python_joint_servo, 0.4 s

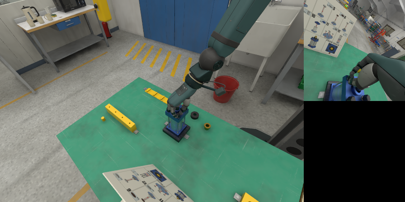R joints -58 69 83 -9 0, 384 556 181, 0 0 -100, 52 85 0, 1, tips 12 35 124, 19 57 126, 7 44 71. Torso joints 937. Base. Camera 184 859 645, 52 -46 -72, -74 -67 -11
arm.servo_j([-1.020, 1.208, 1.446, -0.160, -0.002])
arm.gripper.move(0.001)
arm.move_thumb(0.012, 0.035, 0.124)
arm.move_index(0.019, 0.057, 0.126)
arm.move_middle(0.007, 0.044, 0.071)
torso.move(0.937)
base.move(0.000, 0.000, 0.000)

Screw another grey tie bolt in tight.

arm.servo_j([-1.019, 1.208, 1.448, -0.160, -0.003])
arm.gripper.move(0.002)
arm.move_thumb(0.016, 0.031, 0.124)
arm.move_index(0.015, 0.061, 0.126)
arm.move_middle(0.007, 0.044, 0.070)
